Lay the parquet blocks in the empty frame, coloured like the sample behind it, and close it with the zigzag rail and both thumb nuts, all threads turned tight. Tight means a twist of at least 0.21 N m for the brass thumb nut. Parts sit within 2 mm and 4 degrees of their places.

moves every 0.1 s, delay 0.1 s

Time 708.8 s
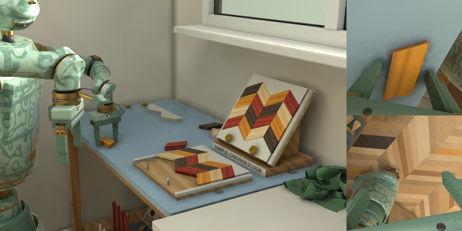C516 R436604521500600501493501400110e371540490 L433654675500600500421500439064e412590744

hold
L500500501
hold
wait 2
L499487500
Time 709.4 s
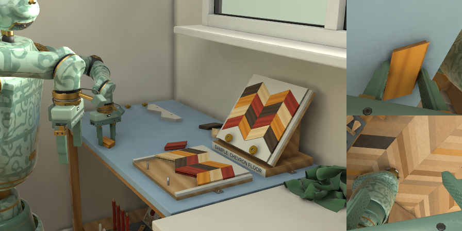C516 R436604521500600501493501400110e371540490 L433654675500600500421500439043e412590744

L501474498500498500500
L508470488500486500500
L517473478500474500500
L523482472500468501500
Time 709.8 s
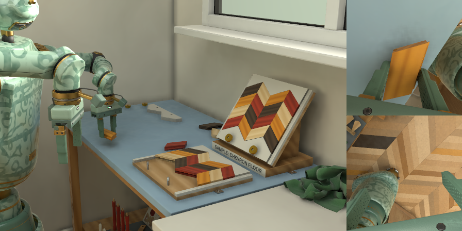C516 R436604521500600501493501400110e371540490 L436644672500600500431500428043e415586743

L525491469499467500500
L526496467499467499500
L526498467499467499500
L526499467499467500500
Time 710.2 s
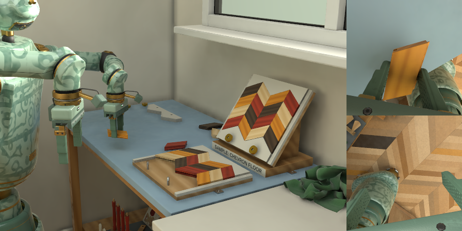C516 R436604521500600500493500400110e371540490 L449640657500600500481500402043e432583727

L527499467499467500500
L526500467500467499500
L526499467500467499500
L526499468499468499500
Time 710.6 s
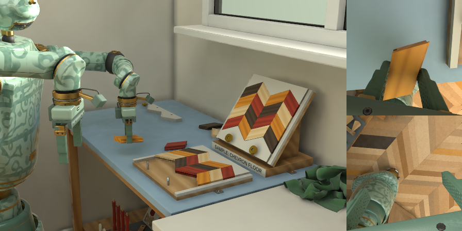C516 R436604521500600500493500400110e371540490 L459641644499600501525501403043e439581715

L527500467499467499500
L527500467499467500500
L526499467499467500500
L526500468500467499500
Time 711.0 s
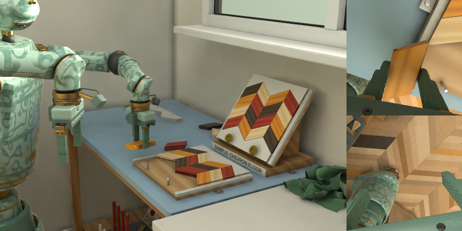C516 R436604521500600501493501400110e371540490 L471641629499600500569501427043e445578699

L526500468500467499500
L526503467499467499500
L526505469499468499500
L522506474500470500500
